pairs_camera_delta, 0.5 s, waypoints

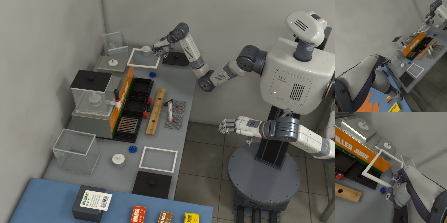R -46 -309 2083, -5 65 76, -96 -25 15, 1, tips 17 34 106, 19 54 108, 6 45 63, -10 43 56, -22 42 51. L 255 88 1386, -32 51 80, 81 59 -5, 96, tips 15 12 123, 21 -106 124, 4 -106 125, -13 -107 122, -28 -104 102. Base. Camera 1527, 1 -68 -73

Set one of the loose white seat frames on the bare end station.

R: position x=-86 y=-15 z=-41 rotation rx=-0.1 ry=+1.2 rz=-1.1 grip=-1 thumb thumb_x=+1 thumb_y=+4 thumb_z=-3 index index_x=+1 index_y=-8 index_z=-5 middle middle_x=+0 middle_y=+0 middle_z=+0 ring ring_x=+0 ring_y=+0 ring_z=+0 little little_x=+0 little_y=+0 little_z=+0 | L: position x=+0 y=+0 z=+0 | base forward=+0 left=+0 turn_left=+0.0
